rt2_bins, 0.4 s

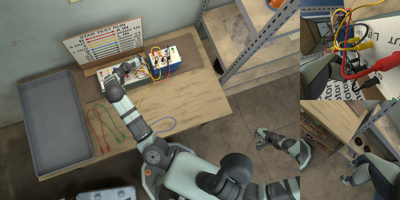R 381 -258 971, -29 -16 -94, 80 49 -33, 17, tips 12 19 104, 13 60 105, 6 36 62, -8 34 55. L 508 559 953, 57 45 -69, -64 77 -4, 0, tips 11 -33 104, 14 -44 106, 6 -38 53, -8 -36 47. Base. Camera 39 218 2268, 21 11 -97, 44 -90 0

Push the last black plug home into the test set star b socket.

0 128 128 128 128 128 128 203 128 128 128 128 128 128 128 128 128 128 128 128 127 129 126 128 128 128 253 128 128 128 128 128 128 128 128 128 128 128 128 128 128 128
